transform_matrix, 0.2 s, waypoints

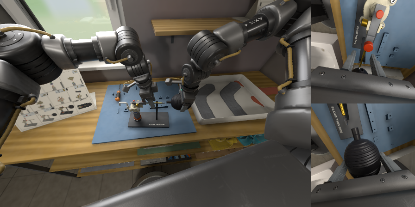R 429 -250 997, 19 -4 -98, 94 -28 20, 86. L 461 -105 1004, -7 -24 -97, 96 -29 0, 40. Base. Head -16 50. Camera 124 -23 1402, 62 -18 -76, -28 -96 0
right matrix: 0.279 0.941 0.192 0.429 0.960 -0.276 -0.041 -0.250 0.014 0.196 -0.980 0.997; gripper: 0.086
left matrix: 0.278 0.958 -0.073 0.461 0.928 -0.287 -0.238 -0.105 -0.249 -0.001 -0.969 1.004; gripper: 0.040
base: 0.000 0.000 0.000
head: -0.280 0.865

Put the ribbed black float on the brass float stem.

right matrix: 0.288 0.942 0.173 0.420 0.958 -0.284 -0.046 -0.247 0.006 0.179 -0.984 1.002; gripper: 0.083
left matrix: 0.277 0.958 -0.071 0.461 0.927 -0.286 -0.242 -0.104 -0.253 0.001 -0.968 1.003
